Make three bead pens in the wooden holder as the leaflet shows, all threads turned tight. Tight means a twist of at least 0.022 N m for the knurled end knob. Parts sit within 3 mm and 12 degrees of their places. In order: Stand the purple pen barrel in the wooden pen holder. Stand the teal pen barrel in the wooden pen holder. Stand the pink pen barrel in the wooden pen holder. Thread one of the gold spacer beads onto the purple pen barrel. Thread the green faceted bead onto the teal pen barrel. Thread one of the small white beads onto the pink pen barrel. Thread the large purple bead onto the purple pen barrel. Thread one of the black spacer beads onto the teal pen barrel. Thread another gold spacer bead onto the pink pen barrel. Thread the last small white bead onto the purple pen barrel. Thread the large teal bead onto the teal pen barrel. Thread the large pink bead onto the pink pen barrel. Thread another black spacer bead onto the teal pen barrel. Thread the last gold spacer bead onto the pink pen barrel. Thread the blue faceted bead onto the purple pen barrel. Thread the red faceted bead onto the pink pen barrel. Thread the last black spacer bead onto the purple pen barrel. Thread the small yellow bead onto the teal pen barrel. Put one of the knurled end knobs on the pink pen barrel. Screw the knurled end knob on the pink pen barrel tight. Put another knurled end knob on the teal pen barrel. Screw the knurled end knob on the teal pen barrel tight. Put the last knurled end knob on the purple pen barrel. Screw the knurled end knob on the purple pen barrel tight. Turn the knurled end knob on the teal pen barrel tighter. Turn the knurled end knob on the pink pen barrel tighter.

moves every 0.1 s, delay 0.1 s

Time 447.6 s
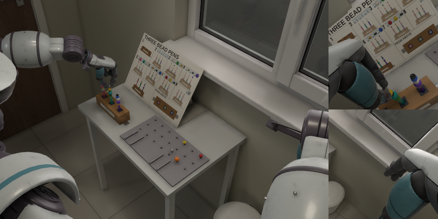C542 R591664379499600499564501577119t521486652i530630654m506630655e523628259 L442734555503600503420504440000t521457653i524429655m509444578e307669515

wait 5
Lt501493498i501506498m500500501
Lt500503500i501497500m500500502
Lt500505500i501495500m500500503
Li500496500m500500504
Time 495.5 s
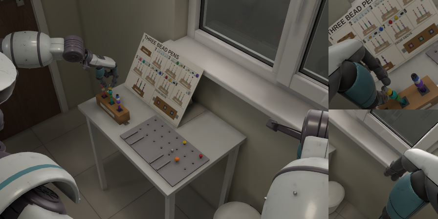C542 R591664379499600499564501577119t521486652i530630654m506630655e523628259 L442734556503600503420504440001t513458653i532428655m509445588e307670515

Lt505494499i497507499
Lt503488497i501513497
Lt502487497i502513497
Lt499489497i502512496
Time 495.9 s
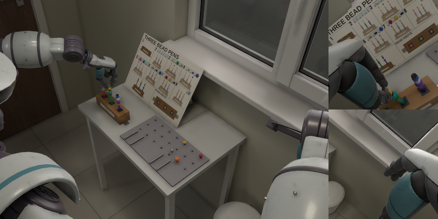C542 R591664379499600499564501577119t521486652i530630654m506630655e523628259 L442734556503600503420504440000t522457653i524429655m509445588e307670515

Lt498488497
Lt498488497i503512496
Lt498487497i504512496
Lt499486497
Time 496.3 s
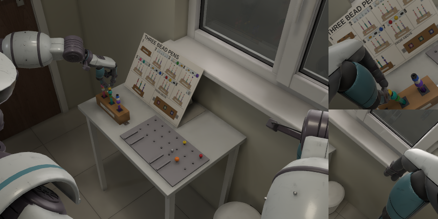C542 R591664379499600499564501577119t521486652i530630654m506630655e523628259 L442734556503600503420504440000t518456653i526430655m509445588e307670515

Lt500486498i504513497
Lt501486498
Li502513497
Lt503487498i499513496
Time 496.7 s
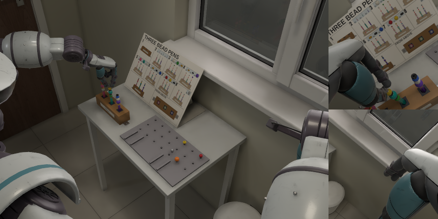C542 R591664379499600499564501577119t521486652i530630654m506630655e523628259 L442734556503600503420504440000t513452653i532433656m509445588e307670515

Lt496500500i503501500
Lt495502500i505498500
Lt497504500i504496500
Lt502506500i498493500
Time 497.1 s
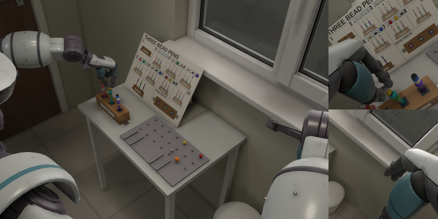C542 R591664379499600499564501577119t521486652i530630654m506630655e523628259 L442734556503600503420504440000t508452653i536434656m509445588e307670515

Lt509508500i492492500
Lt513508500i488493500
Lt511504500i490497500
Lt506497499i495503499
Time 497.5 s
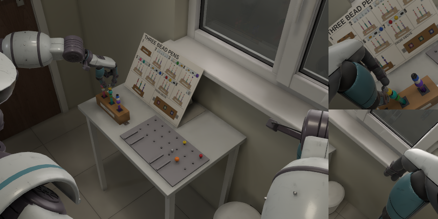C542 R591664379499600499564501577119t521486652i530630654m506630655e523628259 L442734556503600503420504440004t518460653i527426656m509445588e307670515

Lt503490498i500510498
Lt502486497i502514497
Lt499488497i502513497
hold
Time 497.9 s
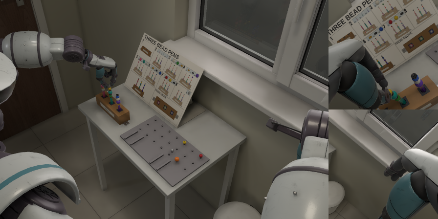C542 R591664379499600499564501577119t521486652i530630654m506630655e523628259 L442734556503600503420504440000t522457653i524429655m509445588e307670515

Lt498488497i503512496
hold
Lt499487497i504512496
Lt500486497i504512496
